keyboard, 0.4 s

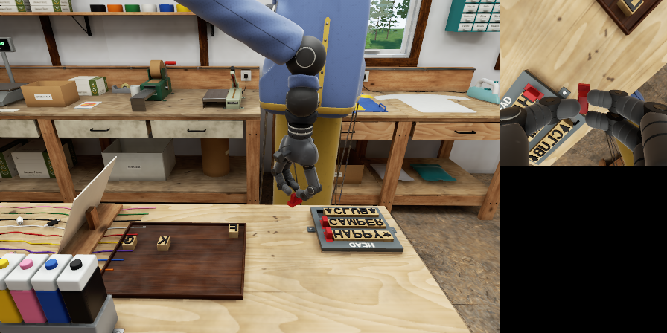R 124 439 722, 1 100 6, -62 -4 78, 6, tips 0 -16 159, 15 13 160, -15 13 160. Base. Camera 554, 0 44 90, 100 0 0

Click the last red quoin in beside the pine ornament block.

> d55 f17 w27 i3 q31 l4 x6
